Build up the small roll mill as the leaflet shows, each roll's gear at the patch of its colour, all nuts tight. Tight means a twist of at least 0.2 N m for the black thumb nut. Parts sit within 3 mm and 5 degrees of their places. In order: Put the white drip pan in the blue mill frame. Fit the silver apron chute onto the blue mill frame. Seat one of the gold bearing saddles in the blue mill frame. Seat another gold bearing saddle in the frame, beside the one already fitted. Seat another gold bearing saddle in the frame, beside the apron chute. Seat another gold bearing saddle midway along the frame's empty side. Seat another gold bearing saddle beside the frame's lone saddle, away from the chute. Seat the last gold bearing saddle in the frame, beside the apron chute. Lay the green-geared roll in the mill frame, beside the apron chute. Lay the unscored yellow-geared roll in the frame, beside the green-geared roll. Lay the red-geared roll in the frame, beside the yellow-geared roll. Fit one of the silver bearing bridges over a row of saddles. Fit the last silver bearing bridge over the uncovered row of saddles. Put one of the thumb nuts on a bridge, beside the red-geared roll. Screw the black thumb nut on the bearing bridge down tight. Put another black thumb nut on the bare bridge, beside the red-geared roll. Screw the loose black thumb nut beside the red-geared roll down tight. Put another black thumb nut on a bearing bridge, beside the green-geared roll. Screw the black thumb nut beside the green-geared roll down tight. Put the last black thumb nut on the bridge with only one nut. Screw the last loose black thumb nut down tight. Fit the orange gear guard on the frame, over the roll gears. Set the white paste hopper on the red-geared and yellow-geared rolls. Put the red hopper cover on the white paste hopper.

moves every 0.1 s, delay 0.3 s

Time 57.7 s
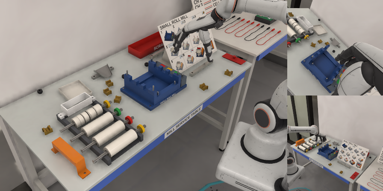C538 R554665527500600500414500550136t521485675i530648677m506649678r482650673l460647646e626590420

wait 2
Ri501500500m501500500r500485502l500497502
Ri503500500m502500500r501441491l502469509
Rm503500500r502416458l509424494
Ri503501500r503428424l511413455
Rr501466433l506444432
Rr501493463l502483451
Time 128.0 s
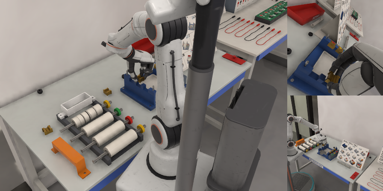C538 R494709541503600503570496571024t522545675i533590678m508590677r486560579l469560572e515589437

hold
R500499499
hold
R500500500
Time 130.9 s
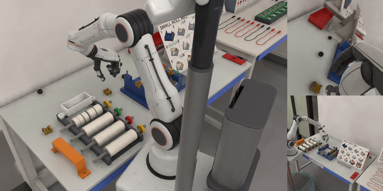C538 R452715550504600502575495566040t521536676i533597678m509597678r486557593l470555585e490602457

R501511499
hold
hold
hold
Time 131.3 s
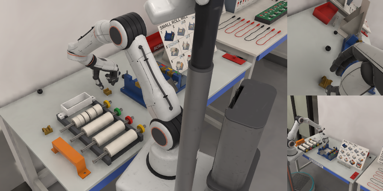C538 R451725550503600502576497565040t521536676i533597678m509597678r486557594l470555585e487605461

hold
R500506500
R500514500500500499500
R500519499
R500518499
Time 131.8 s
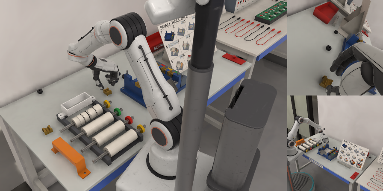C538 R451725550503600502575497566040t521536676i533597678m509597678r486557594l470555585e487605461

R501515499
R501511499
R500505500
hold
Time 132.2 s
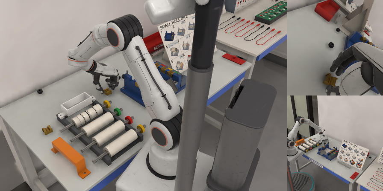C538 R450733550504600502575496566040t521536676i533597678m509597678r486557594l470555585e484609464

hold
Rt502499501
Rt502501501i500498500m500498500
Rt501499500i500501500m500501500
Rt502504500i500498500m500498500r499500499l500500499
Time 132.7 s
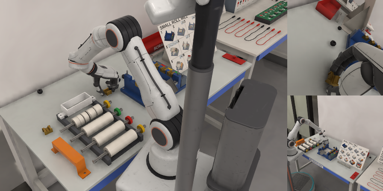C538 R450735550503600502575497566038t520537677i533596678m509596678r486557594l470555585e484609464

Rt502511498i500495499m500495499r500500496l500500497
Rt503517496i499492498m500491497r500500496l501500496
R502501499500500499500t502517496i499493499m500492498r500500496l501501496
Ri499494499m500494498r500500496l501501496
Rr500500496l501501496
Rr500501496
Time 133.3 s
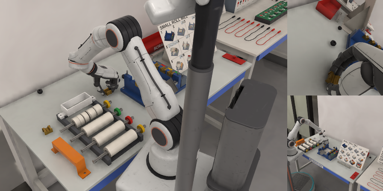C538 R450735550503600502575497566025t522545675i533592677m509592676r486557590l470555581e484609464

Ri500494499r500501496l500501497
Rt500511498m500494499r499501496l500501497
R501498500t500512497r499501496l500501497
R500491500i499493498m500493498l500501497
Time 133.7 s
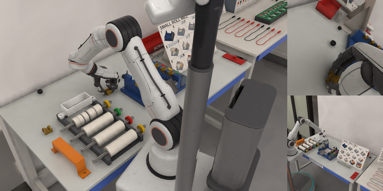C538 R450735550504600501575496566024t522545675i533591677m509591676r486557585l470557577e483609464

R500480500t500513496i499492498m500492497r500502498l500501498
R500465500
R501456500
R506452500500499500500t501514496r499502499l500501499
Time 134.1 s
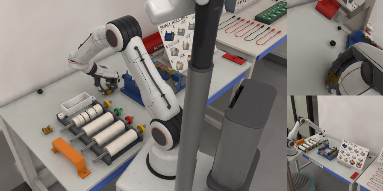C538 R450733550504600501575496566024t522545675i533591677m509591677r486558581l469558573e485608463

R512451500
R520452499500499500500
R527458499500499500500
R537470499500498500500
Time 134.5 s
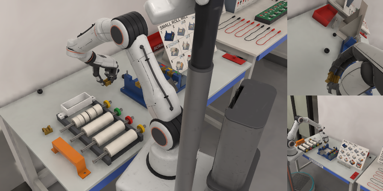C538 R452714551504600502575496566024t521545675i534590677m509590677r486560580l469559572e492601456

R544482499500498500500
R547492499500498500500
R545498499500498499500
R535508499500498499500
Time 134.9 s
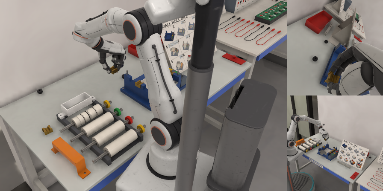C538 R465699550503600502573497568024t521545675i534590677m509590677r485561579l468560572e504594448

R524516499
R513519499
R506517499501500499500
R502509499
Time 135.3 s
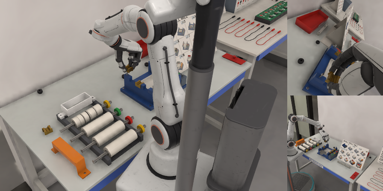C538 R482700550502600502571497571024t521545675i534590677m509590677r485561579l468560572e510591444

R501502499
R500499499
hold
R500500499
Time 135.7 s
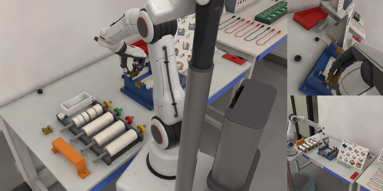C538 R485706550503600502570496571024t521545675i534590677m509590677r485561579l468560572e510592445

R501506500499501500500
R501512500497501500500
R500513500498501500500
R500508500t502514496
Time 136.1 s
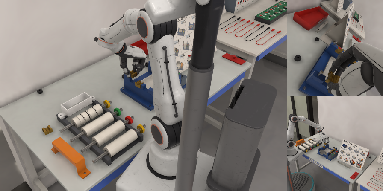C538 R485707550503600502571496571024t521545675i534590677m509590677r485561579l468560572e509592446

R500504499
hold
hold
hold
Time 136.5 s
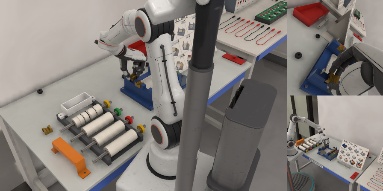C538 R485712550503600500572498570024t521545675i534590677m509590677r485561579l468560572e508593449

R501502499
R501506499t502511498i499495499m499494499
R500507499t500504499i500498499m500498499
R500506500t500499500i500501500m500501500
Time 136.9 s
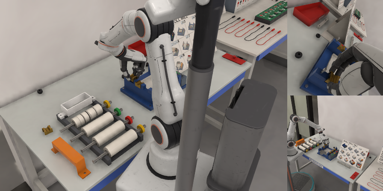C538 R485712550503600500572498570024t521545675i534590677m509590677r485561579l468560572e508593449

Ri500501500
Rt500498500i500502500m500502500
Ri500502500m500502500
hold
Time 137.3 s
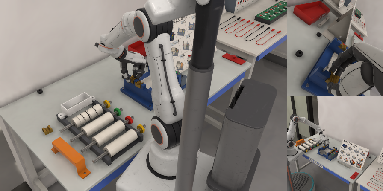C538 R485715550504600500571498570027t521543676i534591677m509591677r485561579l468560572e507594450

R500498499t500498500r500499502l500499502
R500489499t500497500i500501500m500501500
R500478499t500495500i500503500m500503500r500497509l501497507
R500468499i500504500r500498506l502496506
R498464497499499500500t500497501l501498507
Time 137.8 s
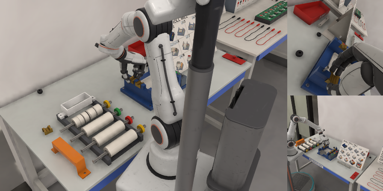C538 R485714550503600500572498570031t521541676i534593678m509593677r485560580l468559573e507593449

R491471492499496500500m500501501r500500503l500501504
R482481487500492500500l500501504
R472492479500487500500r500500503
R464498472500484500500r500500503
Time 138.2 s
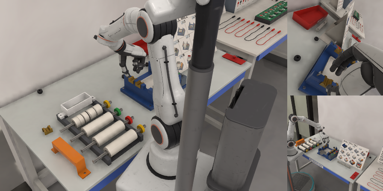C538 R484701549503600500571498571039t521537676i534597678m509596677r486558587l469556580e511591442

R460503468500483500500r500500503l501499501
R458506467500481501500r500500503l501499501
R457507467499480501500r500499502
R457508467499481501500
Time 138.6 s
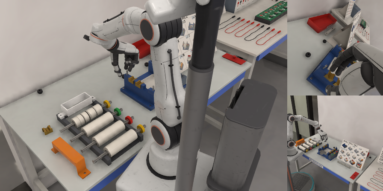C538 R471698540504600501555497583040t521536677i534597678m509597678r486558591l469556584e512589435

R457507467499481502500
R458507467499481502500
R458507468499481502500
R457508467499481501500
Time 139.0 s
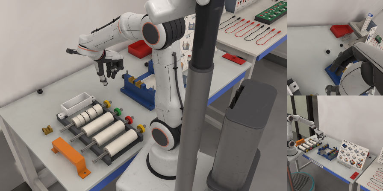C538 R452701525504600503529496596040t521536677i534597678m509597678r486557594l469555585e513588431

R457508467499481501500
R458507468499481502500
R458507468499480502500
R458507468499481502500
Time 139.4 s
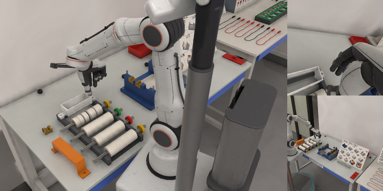C538 R433704511503600504501496600040t521536677i534597678m509597678r486557594l469555585e511589429

R457507468498481502500
R457509468498481502500
R460514470499482502500
R463521471499483502500
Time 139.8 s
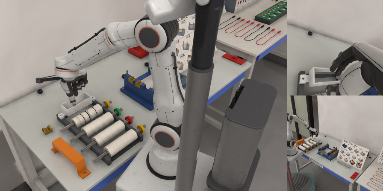C538 R414707497501600504472496596040t521536677i534597678m509597678r486557594l469555585e507589429

R469527476499485502500
R474530481499488502500
R482525486499492502500
R488518491499495501500
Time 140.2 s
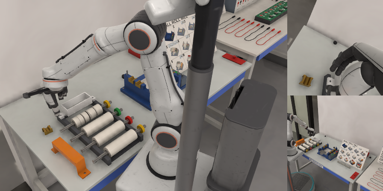C538 R397715485500600503448497586040t521536677i534597678m509597678r486557594l469555585e497592431

R495509496500497501500
hold
hold
hold
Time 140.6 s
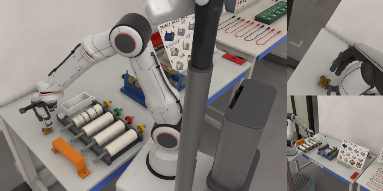C538 R389725479500600503439498579040t521536677i534597678m509597678r486557594l469555585e490595432

hold
hold
hold
R502499501
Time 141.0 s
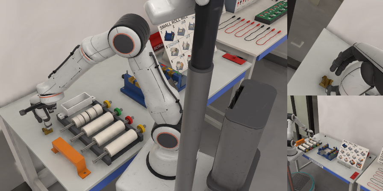C538 R389725479499600503439497579040t521536677i534597678m509597678r486557594l469555585e490594432

hold
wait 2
R500506499500500501500
R500514499
R501520499
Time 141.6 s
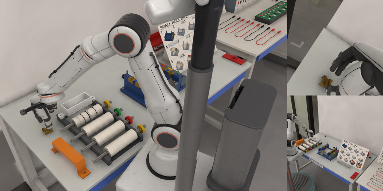C538 R390725479499600503439497579040t521536677i534597678m509597678r486557594l469555585e490594432

R501519500500500501500
R501516500
R501510500
R501505500
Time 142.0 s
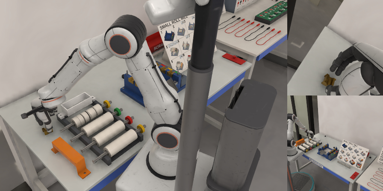C538 R389732479498600503439497579040t521536677i534597678m509597678r486557594l469555585e486597433

R502503500500500500500
Rt501499500
hold
Rt501502500i500499500m500496499
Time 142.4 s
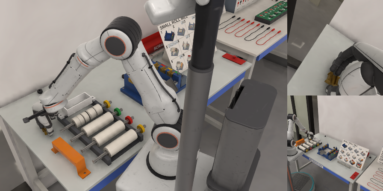C538 R389735479497600502439497579039t521537677i534597678m509597678r486557594l469555585e484597434

R501502500t500503500i500497500
R501501500t500504500m500494499
Rt500504500i500497500m500495500
R501501501t501505500i500497500
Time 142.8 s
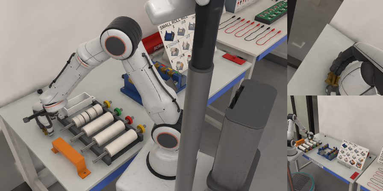C538 R389735479498600502438497579038t521537676i534597678m509595678r486557594l469555585e484597434

Ri500497500m499501500
R501501501t501506500i500497501
Rt500507499i500497500m500502500
Ri500496500
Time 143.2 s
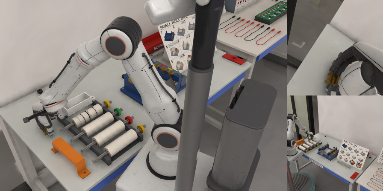C538 R389735479498600502438497579032t521538677i534593678m509590678r486557594l469555585e484597434

Rt500507499i500494499
Rt500504499i500499500m500499500
Rt501511498i499497499m500496499r500501497l501501498
Rt502517495i498494498m499493497r500500496l501501496
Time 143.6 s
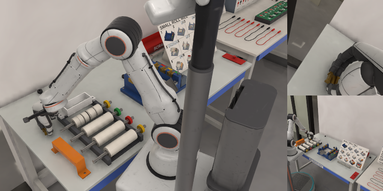C538 R389735479498600502438497579028t521541677i534590678m509592678r486557594l469555585e484597434

Rt502519495i499492498m499493498r500500496
R501499501i499491498m499493498r500500496l501501496
R502491501r500500496l501501497
R504480503501501501500i498491497r500501496l501501497
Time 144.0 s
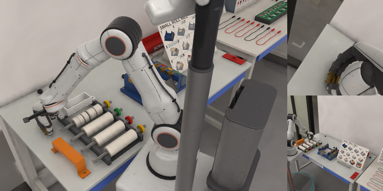C538 R389735479498600502439497579024t521544676i533589678m509590677r486557591l470556582e484597434

R511466506501504501500m500493497r500501496l500501497
R519457509500507500500
R528455512500510500500r500501496l500501497
R535460515500512500500
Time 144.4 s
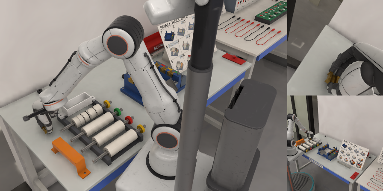C538 R390729480497600503440496580024t521544676i533589678m508590678r486558586l470557578e490594432

R542472519499514499500r500501497l500501497
R546483521499516499500r499502498
R549491522500518499500
R551494524500519499500
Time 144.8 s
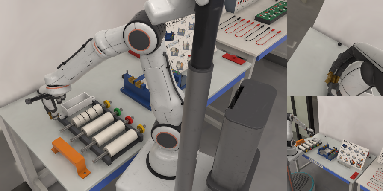C538 R403712486496600504453495588024t521544676i533589678m509589677r486558582l470559574e507589428

R552496524500519499500r500502499l500500499
R552496524500519499500
R551496524500519499500
R551496524500519498500
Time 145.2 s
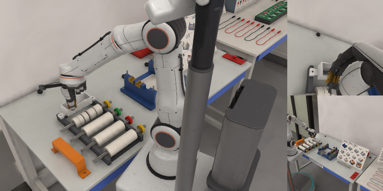C538 R424708496497600504478496598024t521544676i533589678m509589677r486560580l469559573e517588425

R552496523500519498500
R552496524501519499500
R551496524501519499500
R552496524500519498500
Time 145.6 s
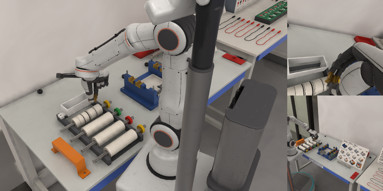C538 R446707506498600503506497600024t521544676i533589678m509589677r486562580l468559572e524587422

R551496524500519498500
R551496524501519499500
R551496524501519499500
R550496523501519498500
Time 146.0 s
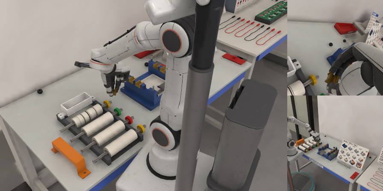C538 R469705516499600503533498594024t521544676i533589678m509589677r486562580l468559572e526587419

R548498522501518498500
R544500520501516498500
R533502515501512498500
R521505510501508498500
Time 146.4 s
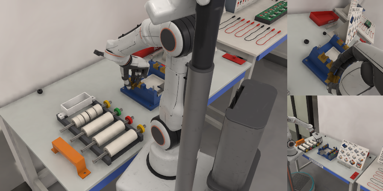C538 R490704526499600503558498581024t521544676i533589678m509589677r486562580l468559572e524587421

R510503505501505499500
hold
R501499500
hold
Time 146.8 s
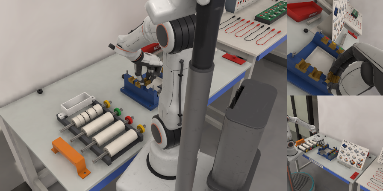C538 R503706532500600503570497571024t521544676i533589678m509589677r486562580l468559572e522587424

R500501499500500499500
R499505499499500499500
R499510499499500499500
R500511499499500499500
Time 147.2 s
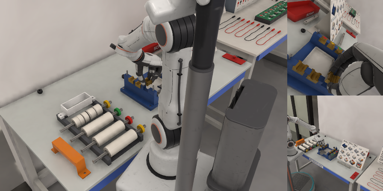C538 R503705533501600504571497571024t521544676i533589678m509589677r486562580l468559572e522587425

R500509499
R500507500
R500505500
hold
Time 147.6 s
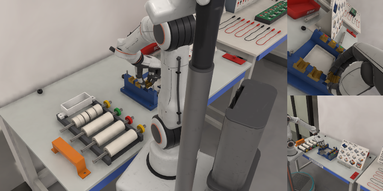C538 R503710532503600502571497571024t521544676i533589678m509589677r486562580l468559572e520588428

hold
hold
hold
hold
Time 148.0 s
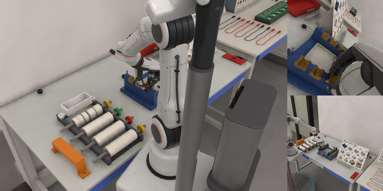C538 R503712532502600502571497571024t521544676i533589678m509589677r486562580l468559572e520588429

R500500499
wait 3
R500502499
R500506499t500513497i500493498m500495498
R500507500t500504499i500498499m500498499
R500506500t500499500i500501500m500501500
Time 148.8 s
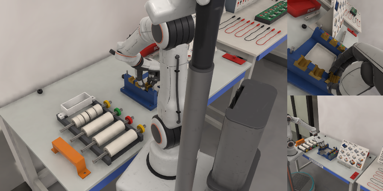C538 R503712532502600502571497571024t521544676i533589678m509589677r486562580l468559572e520588429

Rt500499500m500501500
Rt500498500i499502500m500502500
Rt500498500i500502500m500502500
Rt500496500i500504500m500504500
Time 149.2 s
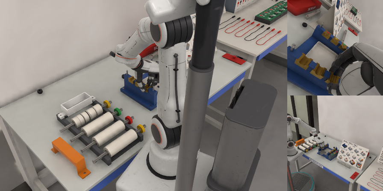C538 R503715532503600502571497571027t521542677i533590678m509591677r486562580l468559572e519588431

Rm500502500r500499502l500499502
Rm500502500r500497505l501498505
Rt501499500r500497509l502496506
Rr500499506l501498507
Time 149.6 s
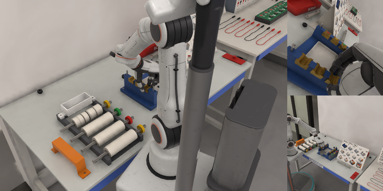C538 R503715532502600502571497571034t520539677i533594678m509594677r486561580l468559572e519588431

R500496499r500500503
R500487499r500500503l500500505
R500476500l501500502
R500467500r500500503l501500503
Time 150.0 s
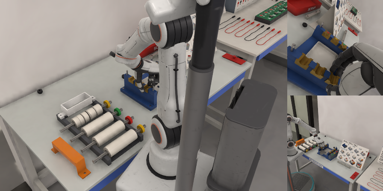C538 R503714532503600502571497571035t521538677i533595678m509595677r486559588l469556580e519588431

R500465500r500500503l501500502
R500470500
R500481500r500499502
R500492500
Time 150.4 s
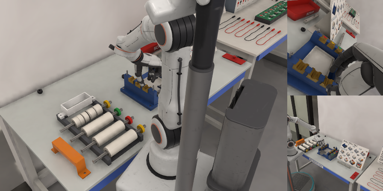C538 R503702532502600503571496571036t521538677i533595678m509595677r486559591l470556584e523587423

Rr500499501
R500500500
hold
B500499500
